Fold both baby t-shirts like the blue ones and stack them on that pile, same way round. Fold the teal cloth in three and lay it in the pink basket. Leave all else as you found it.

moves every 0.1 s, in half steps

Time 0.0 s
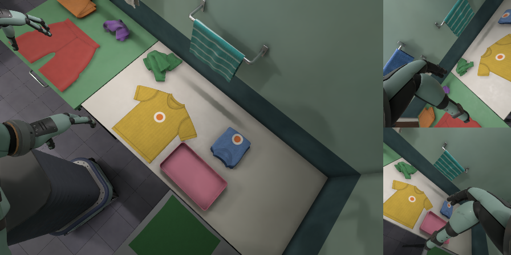C572 R440627283500600500579500562081t513490603i518589604m503590605e432608199 L394639359500600500422500438081t513510603i518411604m503410605e314627373

R497498499 L497498499
B503499499
L499496498 B513496497
R504498498 B525491494
B536487492
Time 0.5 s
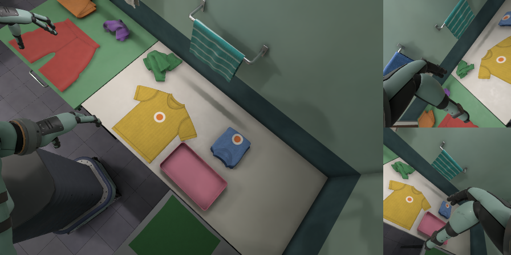C572 R446626284501600500579499561081t513490603i518589604m503590605e437608200 L401639360501600500421500439081t513510603i518411604m503410605e322628376

B544483490
B552481488
B556480487
B556479486
B554480487
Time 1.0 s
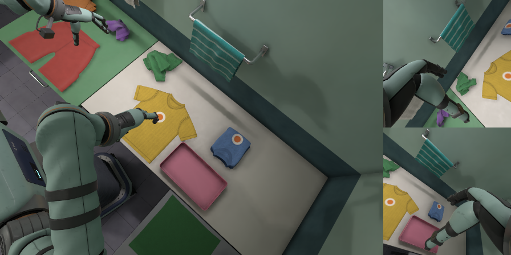C572 R477627288500600500582500557081t513490603i518589604m503590605e464608204 L435640366500600500418499443081t513510603i518411604m503410605e356627385

L490494494 B550482488
R491494495 B543484490
B533488492
B522492495
B510496498
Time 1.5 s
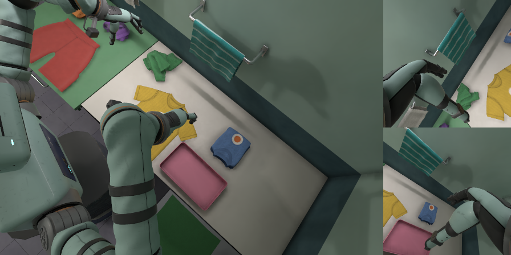C572 R501627289500600500584500554081t513490603i518589604m503590605e483608205 L462640369499600500416499445081t513510603i518411604m503410605e382627390

hold
hold
hold
hold
hold
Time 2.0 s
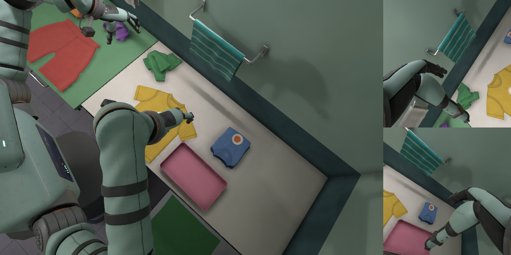C572 R499626289500600500584500554081t513490603i518589604m503590605e484608206 L460639369500600500416500445081t513510603i518411604m503410605e383627390

hold
hold
hold
hold
L496518502500506500500t500499500i500501500m500502500
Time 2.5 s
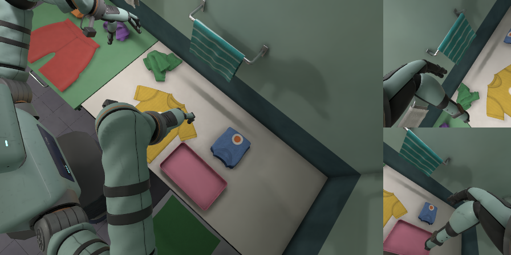C572 R500627289500600500584500554081t513490603i518589604m503590605e484608206 L460640369500600500416500446081t513510603i518411604m503411605e383627390

L499542507500514500500t500493501i500507501m500507500
L496562511500522500500t500489501i500512501m500512500
L494576511500526500500t500486501i500514501m500512500
L493582512500528500500t500487500i500512500m500512500
L493584512500528500500t500488500i500511500m500512500
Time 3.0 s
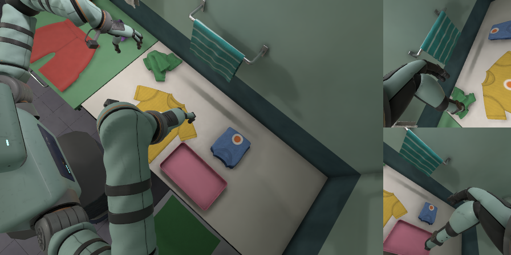C572 R500627289500600500584500554081t513490603i518589604m503590605e484608206 L460660372500600500406500466055t513494605i518428606m504426605e377640396

L494582511500528500500t500488500i500511500m500512500
L494582511500528500500t500495500i500502500m500501500
L494582511500528500500t501483498i500509499m500504499
L494582511500528500500t500498500i500503500m500504500
L494582511500528500500t500493499i500507499m500505499e478558506
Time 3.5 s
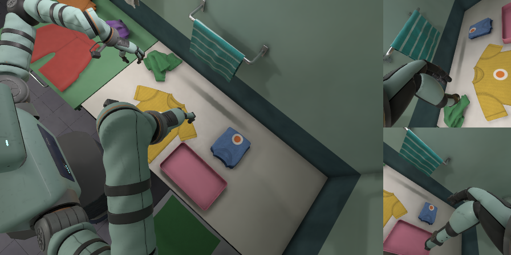C572 R500627289500600500584500554081t513490603i518589604m503590605e484608206 L458684376500600500400500493031t513481604i518438605m504435605e368655399

L494584511500528500500t501483495i500514497m500510498
L494584511500528500500t500503500i500499500m500501500
L494582511500528500500
L494582511500528500500
L494582511500528500500
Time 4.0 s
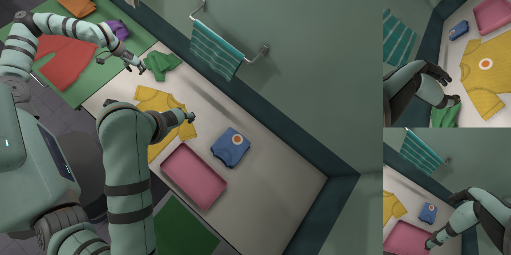C572 R500627289500600500584500554081t513490603i518589604m503590605e484608206 L457708379500600500402500520032t513483604i518438605m504438605e363670400

L495582513500528500500
L495582513502528499500
L496582511502528499500
L496582511502528499500
L494582511500528500500
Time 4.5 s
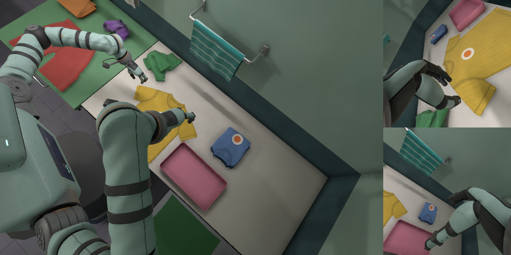C572 R500627289500600500584500554081t513490603i518589604m503590605e484608206 L456732383500600500411500546034t513484604i518438605m504437605e364684397

L494580511500528500500
L495562509502522499500
L497540504502514499500
L498518501
L497502499503502501500
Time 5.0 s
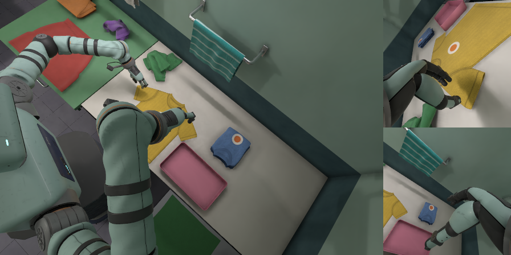C572 R500627290500600500584500554081t513490603i518589604m503590605e484608206 L456745385500600499419500558034t513484604i518438605m504437605e366693394

hold
L499496498500500500500
hold
hold
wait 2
L498494496
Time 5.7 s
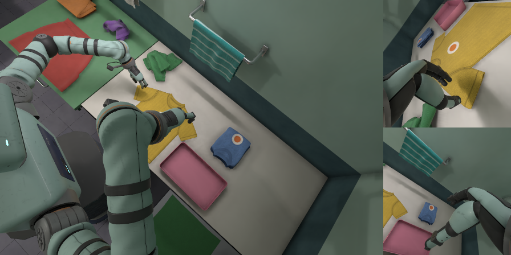C572 R500627289500600500584500554081t513490603i518589604m503590605e484608206 L456745385500600500419500559034t513484604i518438605m504437605e366693394

L498492496
hold
hold
hold
R497498499
R494504505502500504500
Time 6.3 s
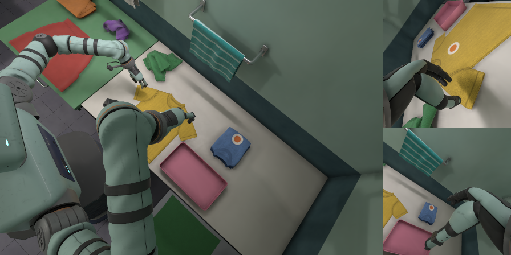C572 R500627290500600500584500554081t513490603i518589604m503590605e484608206 L455745385500600500419500559034t513484604i518438605m504437605e366692395

R484516518503498512500
R473530532506498522500e509502520
R460542546508498532500e510502526
R445552557511500541500e516508534
R431560565511504552500e521512541
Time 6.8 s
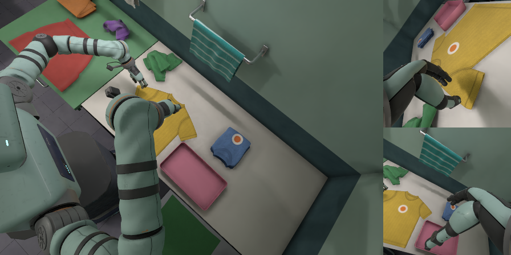C572 R490637301476597506581517556081t513490603i518589604m503590605e487608212 L455745385500600500419500559034t513484604i518438605m504437605e366693395

R416564570511510566500e525516548
R403564572511518579500e527524553
R394558572507528590500e529532557
R389550574499538602500e531538561
R393540577488548612500e531544565
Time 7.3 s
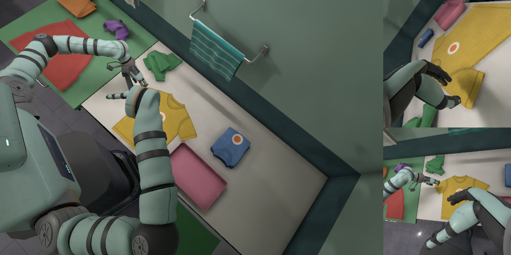C572 R458653324414545526551577538081t513490603i518589604m503590605e494615227 L455744385500600500419500559034t513484604i518438605m504437605e366692395

R406532577476560618500e530554568
R422532579463570623500e529564566
R444538579449576626500e527574567
R468554577433580626500e522578565
R482578570421582623500e518582558
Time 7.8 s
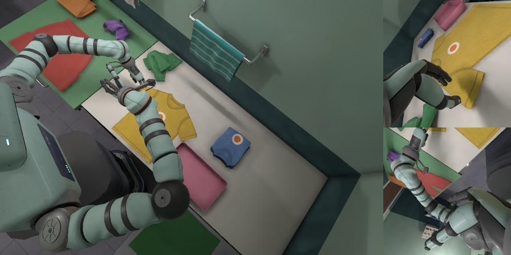C572 R443664349446479582451587490081t513490603i518589604m503590605e500631246 L455745385500600500419500559034t513484604i518438605m504437605e366692395

R491604557411582617500e514588553
R496624537404580611500e507586548
R494640516402578601500
R489646492402574588500
R484642470403570576500
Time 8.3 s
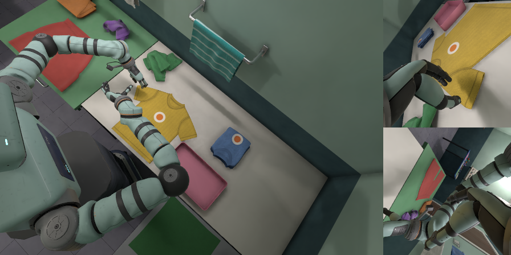C572 R443703355511549587401500513081t513490603i518589604m503590605e502655258 L455745385500600500419500559034t513484604i518438605m504437605e366692395

R478630453408562563500e491554524
R473614442414554552500e490546520
R469594435422548541500e490542516
R469574435433540531500e493534512
R471556438443530525500e492528511
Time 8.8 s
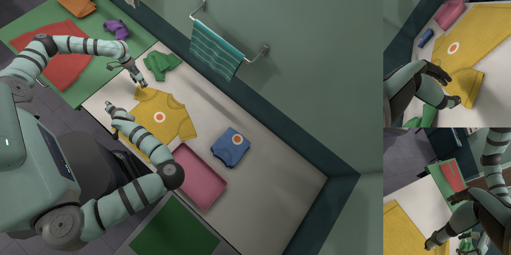C572 R436732337507597524422490562081t513490603i518589604m503590605e499669262 L455745385500600500419500559034t513484604i518438605m504437605e366692395

R475540448453524518500e493522508
R481524460466516512500e494516505
R487514473479510508500e497510504
R493504486490504502500e499504503
hold
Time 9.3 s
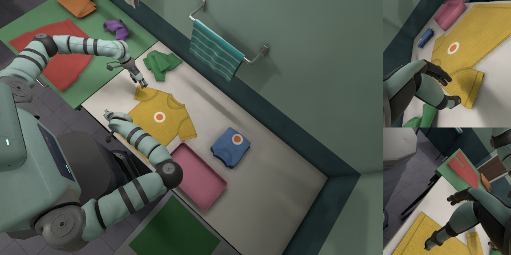C572 R432738329500600500430500572081t513490603i518589604m503590605e498673263 L455745385500600500419500559034t513484604i518438605m504437605e366693395

hold
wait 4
R498494496
hold
hold
hold
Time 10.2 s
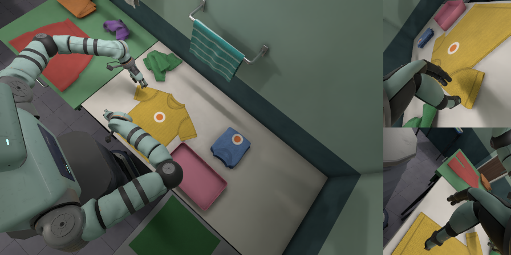C572 R432738329500600500430500572081t513490603i518589604m503590605e498673263 L455745385500600500419500559034t513484604i518438605m504437605e366693395

R500502496t500506501i500494501m500494500 L501500497
R500508496500498500500t500511501i500489501m500488500 L501502497
R500512496t500511501i500488501m500488500 L503504496
R500516496500498500500t500512500i500489500m500488500 L503506496
R500518496500496500500t500511500i500489500m500488500 L503506496
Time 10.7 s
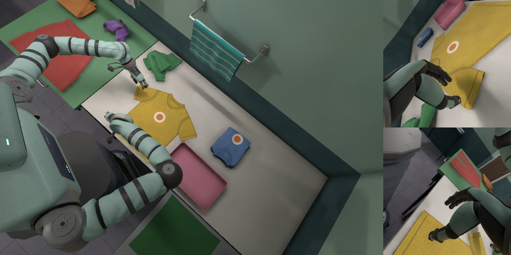C572 R432741328500600500429500571062t513502605i518576606m503577605e498675263 L456746385500600500419500559034t513484604i518438605m504437605e367694394

R500518496t500512500i500489500m500488500 L503506496
R500516496500498500500t500502500i500497500m500495500 L503508496
R497516495t500511499i500495499m500498499 L503508496
R498518496500498500500t500501500i500497500m500498500 L502508495
R500518496t500504500i500495500m500495500 L500510496
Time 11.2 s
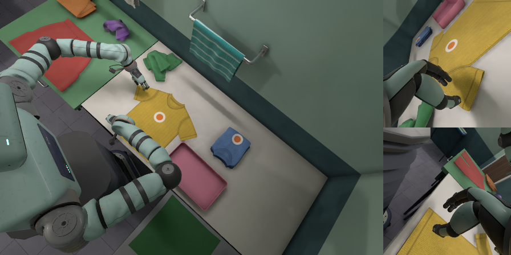C572 R432746328500600499427500569039t513514604i518565605m504567605e497679263 L457749385500600500419500559034t513484604i518438605m504437605e368696393

R500518496502498499500t500505500i500496500m500498500 L501510497
R500518496t501521495i500487497m500493498 L501508497
R498518496t500502500i500498500m500499500 L501508497
R499516498t500496501i500503501 L499510498
R499516498 L499512498
